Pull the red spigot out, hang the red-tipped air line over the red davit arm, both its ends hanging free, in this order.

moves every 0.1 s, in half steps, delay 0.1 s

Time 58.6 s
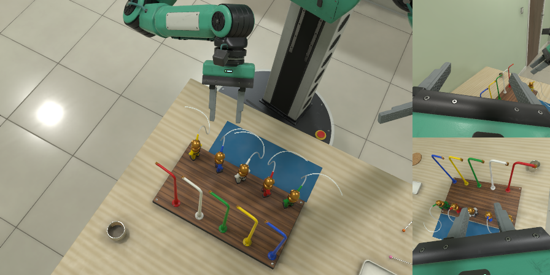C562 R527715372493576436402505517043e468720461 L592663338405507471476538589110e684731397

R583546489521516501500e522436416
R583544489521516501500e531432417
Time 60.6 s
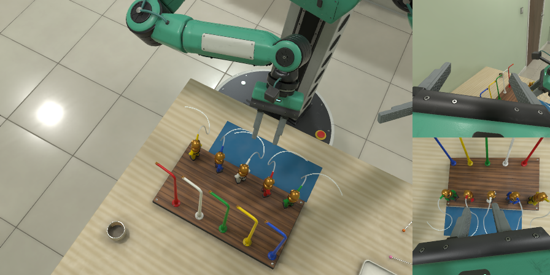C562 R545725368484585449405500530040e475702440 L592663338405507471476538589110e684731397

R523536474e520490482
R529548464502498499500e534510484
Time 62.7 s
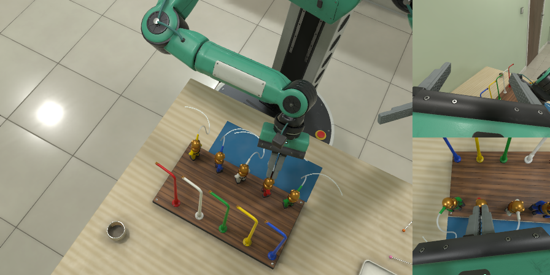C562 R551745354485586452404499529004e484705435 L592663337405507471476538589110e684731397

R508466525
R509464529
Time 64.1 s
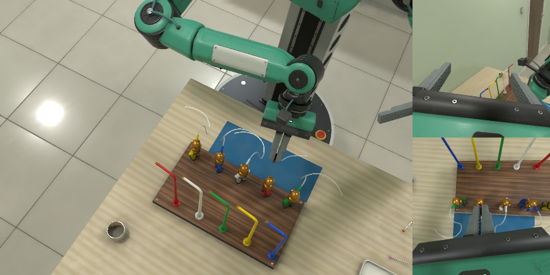C562 R549722358484586452405500532004e480691432 L592663338405507471476538589110e684731397

R479398503500506500500e484426485
R473398504500506500500e479414488
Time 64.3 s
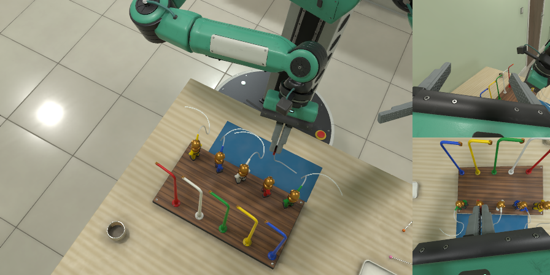C562 R547711358483586453406500534004e478684430 L592663338405507471476538589110e684730397

R460404504500508500500e474424497
R446414503502508499500e472442507
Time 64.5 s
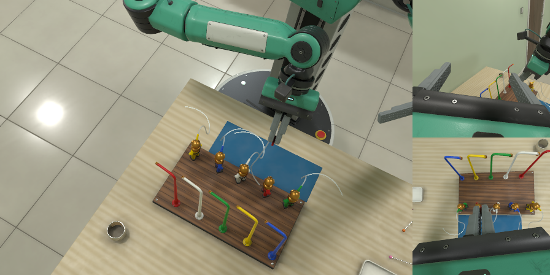C562 R542698358482587453407500537004e475675430 L592663338405507471476538589110e684731397

R429426500502508499500e458430518
R417438502500508500500e448438529
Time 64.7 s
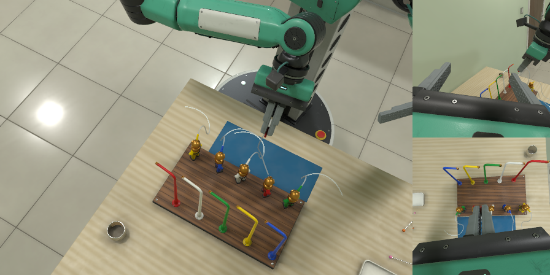C562 R536692358481587454408500539004e471668432 L592663338405507471476538589110e684731397

R406456503500508500500
R400472503502508499500
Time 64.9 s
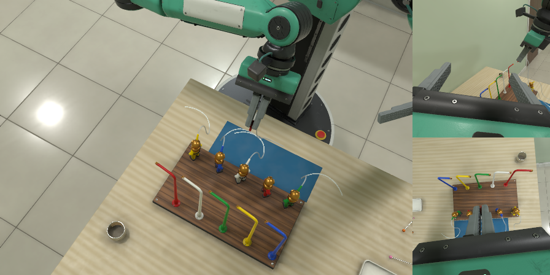C562 R523687358479587455410500543004e465664436 L592663338405507471476538589110e684730397

R399490502502508499500
R405500501500508500500
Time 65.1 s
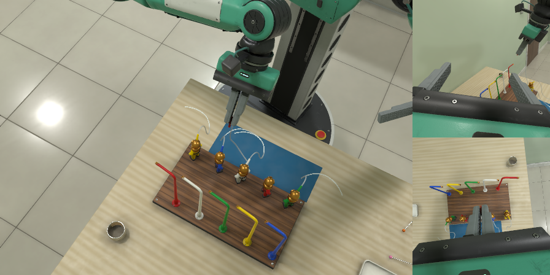C562 R515686358479587456410500545004e459664441 L592663338405507471476538589110e684731397

R414506501
R427504504501504502500
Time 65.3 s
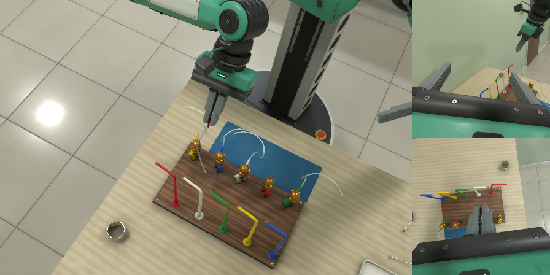C562 R506687358478587457411500546004e455664445 L592663338405507471476538589110e684731397

R440504504500504500500
R454502502500504500500
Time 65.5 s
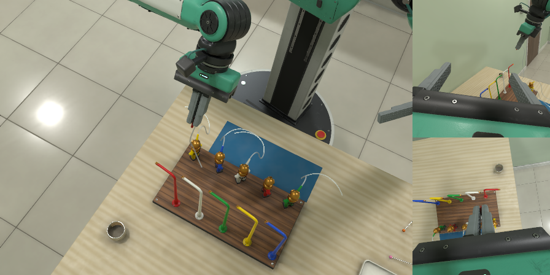C562 R499688358477588457412500548004e452665448 L592663338405507471476538589110e684731397

R470502501
R481500502
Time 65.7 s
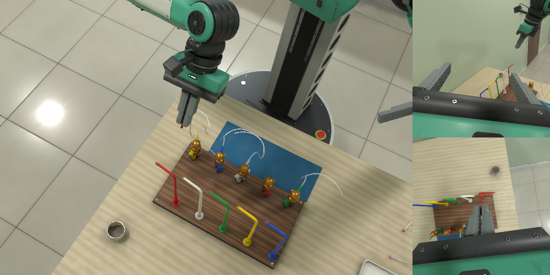C562 R495688358477588458413500549004e450665450 L592663338405507471476538589110e684731397

hold
hold
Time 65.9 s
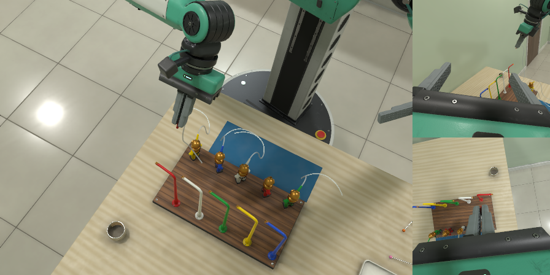C562 R494688358476588458413500549004e450665450 L592663338405507471476538589110e684731397

hold
hold
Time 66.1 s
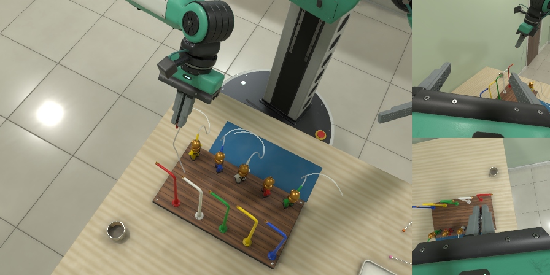C562 R494688358476588458413500549004e450665450 L592663338405507471476538589110e684731397

hold
hold
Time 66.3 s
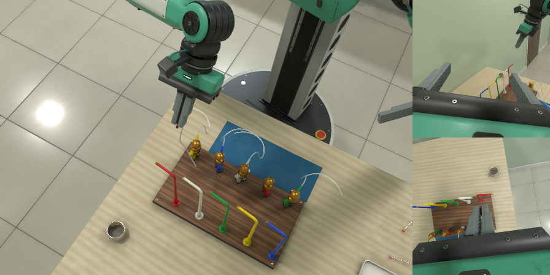C562 R494688358476588458413500549004e450665450 L592663338405507471476538589110e684731397

hold
hold
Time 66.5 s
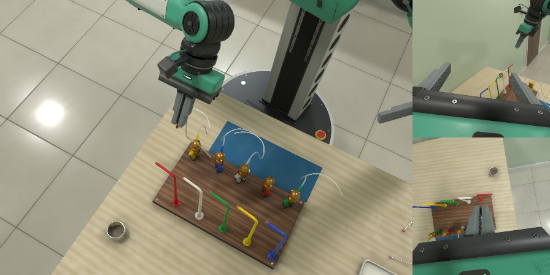C562 R494688358476588458413500549004e450665450 L592663338405507471476538589110e684731397

hold
hold
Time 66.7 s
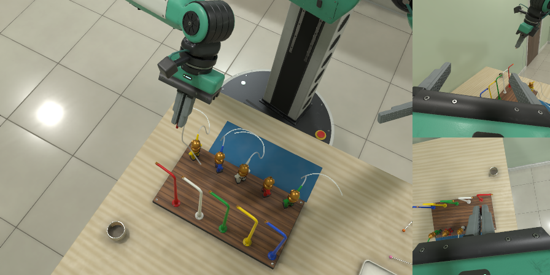C562 R494688358476588458413500549004e450665450 L592663338405507471476538589110e684731397

hold
hold
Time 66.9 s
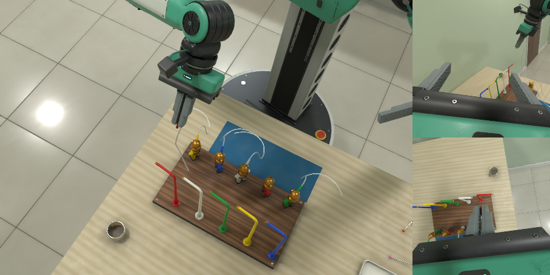C562 R494688358476588458413500549004e450665450 L592663338405507471476538589110e684731397

hold
hold
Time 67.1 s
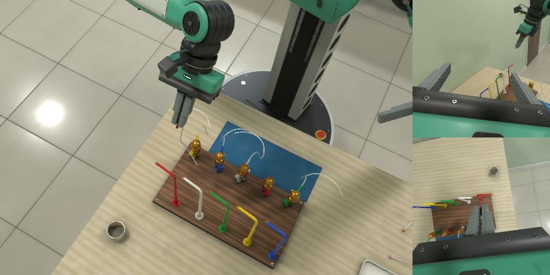C562 R494688358476588458413500549004e450665450 L592663338405507471476538589110e684731397

hold
hold
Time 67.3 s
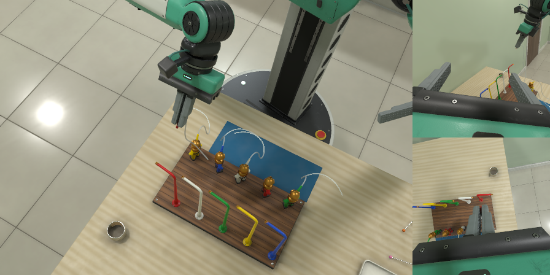C562 R494688358476588458413500549004e450665450 L592663338405507471476538589110e684731397

hold
hold
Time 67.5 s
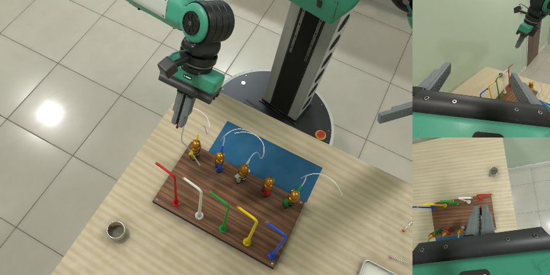C562 R494688358476588458413500549004e450665450 L592663338405507471476538589110e684731397

hold
hold
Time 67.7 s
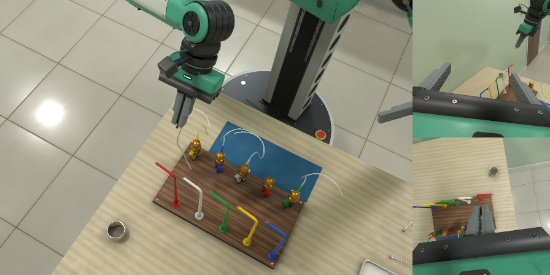C562 R494688358476588458413500549004e450665450 L592663338405507471476538589110e684731397

hold
hold
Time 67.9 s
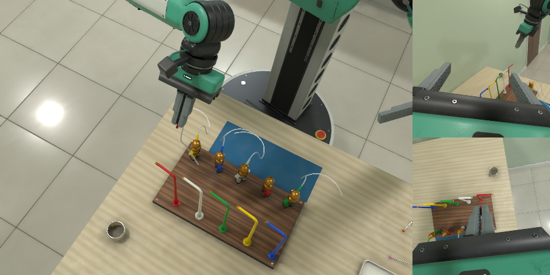C562 R494688358476588458413500549004e450665450 L592663338405507471476538589110e684731397

hold
hold
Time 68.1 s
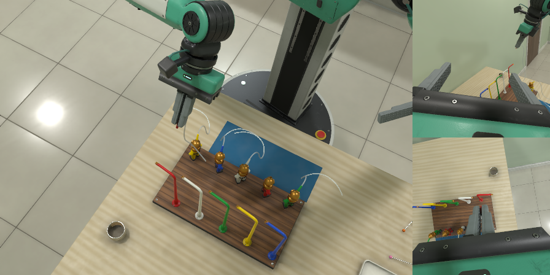C562 R494688358476588458413500549004e450665450 L592663338405507471476538589110e684731397

hold
hold
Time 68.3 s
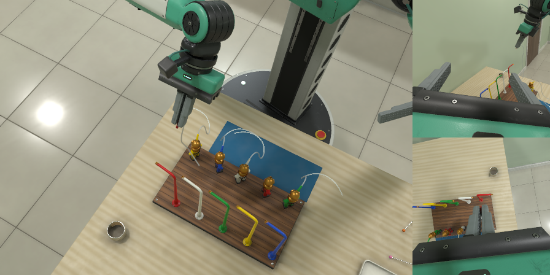C562 R494688358476588458413500549004e450665450 L592663338405507471476538589110e684731397

hold
hold
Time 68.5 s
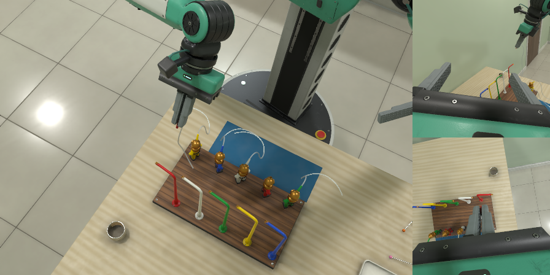C562 R494688358476588458413500549004e450665450 L592663338405507471476538589110e684731397

hold
hold
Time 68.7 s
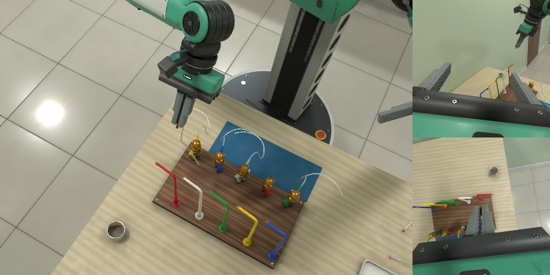C562 R494688358476588458413500549004e450665450 L592663338405507471476538589110e684731397

hold
hold
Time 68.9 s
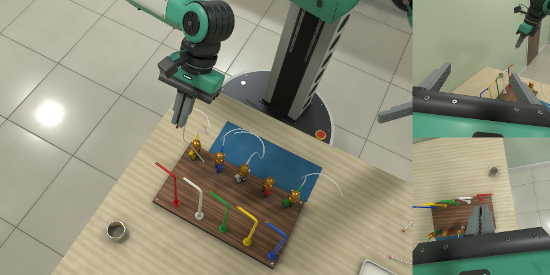C562 R494688358476588458413500549004e450665450 L592663338405507471476538589110e684731397

hold
hold
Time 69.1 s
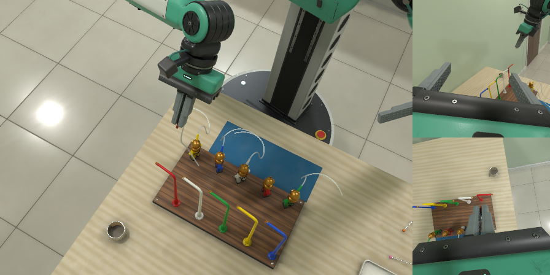C562 R494688358476588458413500549004e450665450 L592663338405507471476538589110e684731397

hold
hold
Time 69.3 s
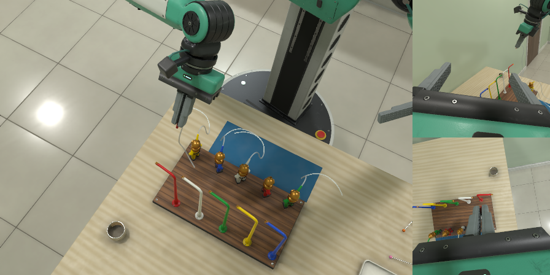C562 R494688358476588458413500549004e450665450 L592663338405507471476538589110e684731397

hold
hold
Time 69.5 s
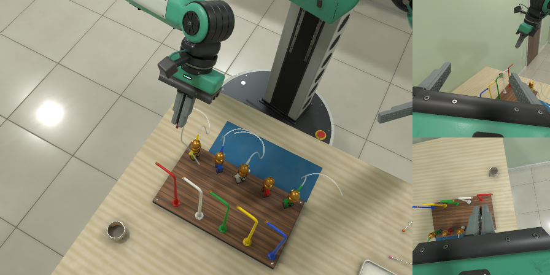C562 R494688358476588458413500549004e450665450 L592663338405507471476538589110e684731397

hold
hold
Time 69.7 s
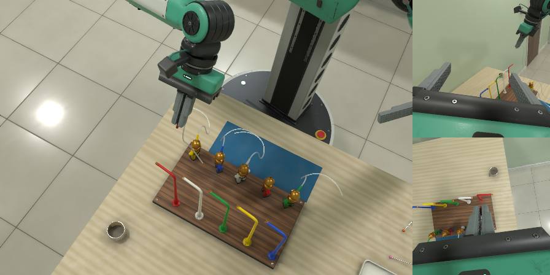C562 R494688358476588458413500549004e450665450 L592663338405507471476538589110e684731397

hold
hold
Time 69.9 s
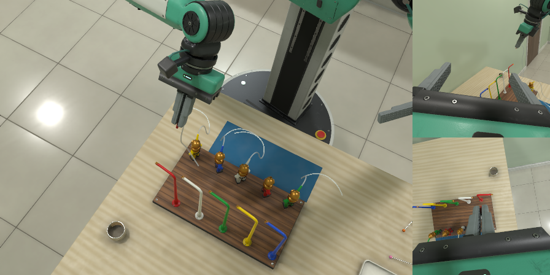C562 R494688358476588458413500549004e450665450 L592663338405507471476538589110e684731397

hold
hold
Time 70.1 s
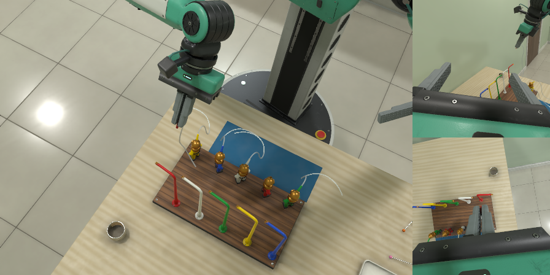C562 R494688358476588458413500549004e450665450 L592663338405507471476538589110e684731397

hold
hold
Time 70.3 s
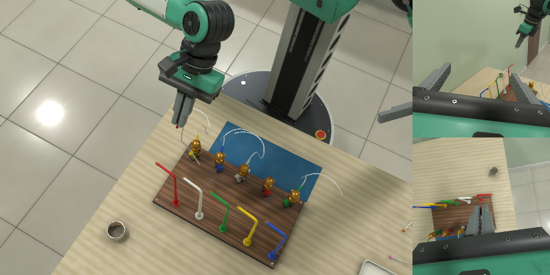C562 R494688358476588458413500549004e450665450 L592663338405507471476538589110e684731397

hold
hold
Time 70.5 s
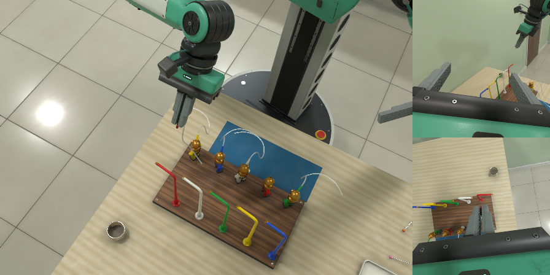C562 R494688358476588458413500549004e450665450 L592663338405507471476538589110e684731397

hold
hold
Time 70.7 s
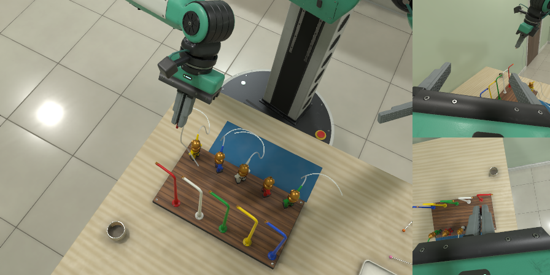C562 R494688358476588458413500549004e450665450 L592663338405507471476538589110e684731397

hold
hold
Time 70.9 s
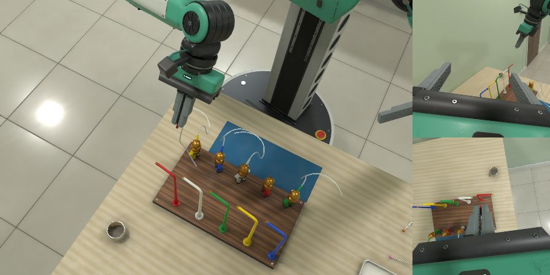C562 R494688358476588458413500549004e450665450 L592663338405507471476538589110e684731397

hold
hold
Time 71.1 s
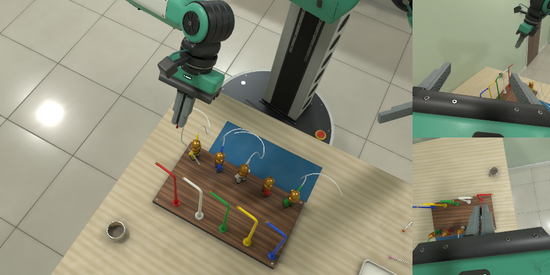C562 R494688358476588458413500549004e450665450 L592663338405507471476538589110e684731397

hold
hold
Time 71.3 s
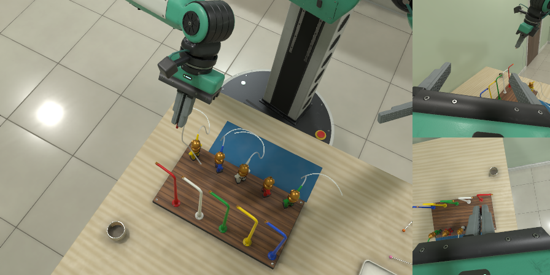C562 R494688358476588458413500549004e450665450 L592663338405507471476538589110e684731397

hold
hold
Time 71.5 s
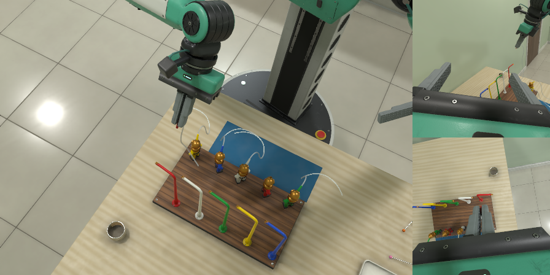C562 R494688358476588458413500549004e450665450 L592663338405507471476538589110e684731397

hold
R491500491500504500500
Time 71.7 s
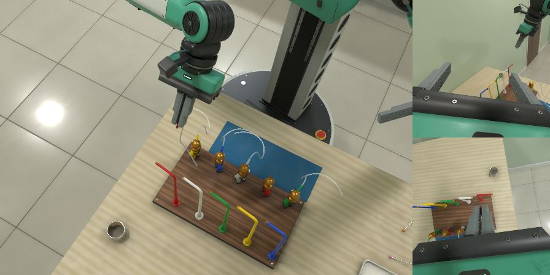C562 R494688358476588458413500549004e450665450 L592663338405507471476538589110e684731397

R482506475500510500500
R470514456498514501500
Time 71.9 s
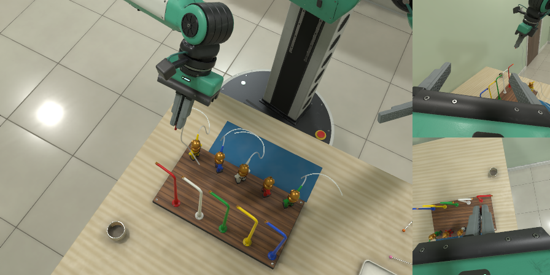C562 R492689355475588459414500552004e451665449 L592663338405507471476538589110e684731397

R462522443498516501500
R457528438500512500500
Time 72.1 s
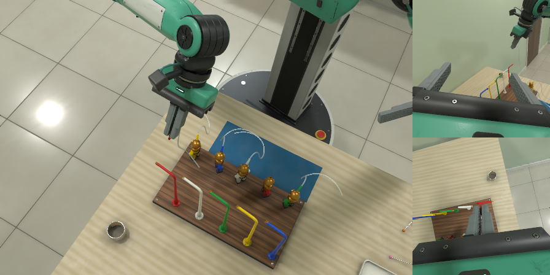C562 R488691349473588460418500557004e454665446 L592663338405507471476538589110e684731397

R456532441
R458540445502500499500
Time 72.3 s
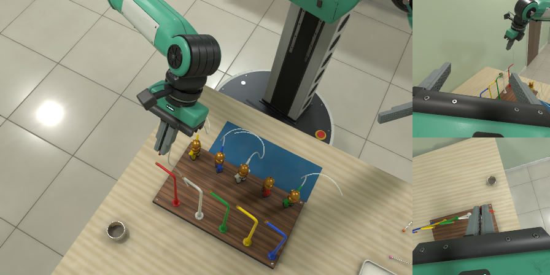C562 R484695342472588462419499558004e456666444 L592663338405507471476538589110e684731397

R461550450504500500500
R465558455504500500500
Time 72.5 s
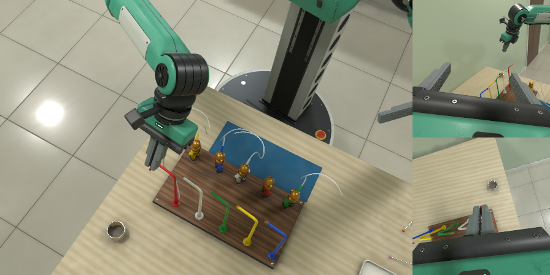C562 R479700336472589464419499558004e459668441 L592663338405507471476538589110e684731397

R469564457506500499500
R471566463509500500500
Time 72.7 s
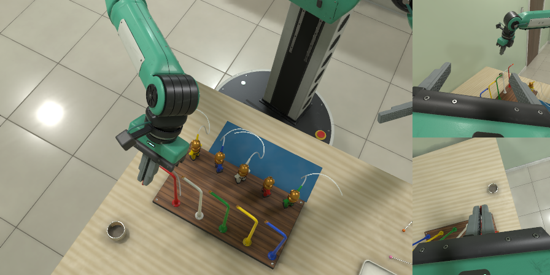C562 R476708331473590466419497558004e463670438 L592663338405507471476538589110e684731397

R479572470511500499500
R489578481515500499500
